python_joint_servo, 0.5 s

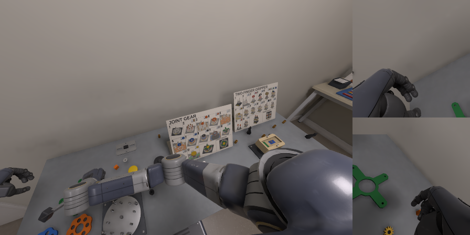R joints -39 50 -57 60 5 -80 72, 380 266 105, 0 0 -100, 96 28 0, 52, tips 15 0 125, 15 91 126, 6 43 74, -10 40 66, -22 39 59. L joints 77 26 -31 115 37 -92 -16, 411 442 253, 17 3 -98, -97 -17 -17, 18, tips 15 -30 124, 24 -64 125, 6 -63 126, -10 -40 66, -21 -39 59. Torso joints 663. Base. Head -20 46. Camera 109 -25 726, 65 -24 -72, -34 -94 0
right.servo_j([-0.684, 0.879, -0.994, 1.048, 0.090, -1.395, 1.251])
right.gripper.move(0.052)
right.move_thumb(0.015, 0.000, 0.125)
right.move_index(0.015, 0.091, 0.126)
right.move_middle(0.006, 0.043, 0.074)
right.move_ring(-0.010, 0.040, 0.066)
right.move_little(-0.022, 0.039, 0.059)
left.servo_j([1.337, 0.461, -0.541, 2.011, 0.641, -1.605, -0.281])
left.gripper.move(0.018)
left.move_thumb(0.015, -0.030, 0.124)
left.move_index(0.024, -0.064, 0.125)
left.move_middle(0.006, -0.063, 0.126)
left.move_ring(-0.010, -0.040, 0.066)
left.move_little(-0.021, -0.039, 0.059)
torso.move(0.663)
base.move(0.000, 0.000, 0.000)
head.move(-0.350, 0.800)

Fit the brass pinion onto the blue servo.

right.servo_j([-0.725, 0.816, -1.005, 0.901, 0.036, -1.235, 1.315])
right.gripper.move(0.027)
right.move_thumb(0.015, 0.019, 0.125)
right.move_index(0.016, 0.075, 0.126)
right.move_middle(0.006, 0.044, 0.074)
right.move_little(-0.021, 0.039, 0.059)
left.move_ring(-0.010, -0.040, 0.065)
left.move_little(-0.021, -0.038, 0.059)
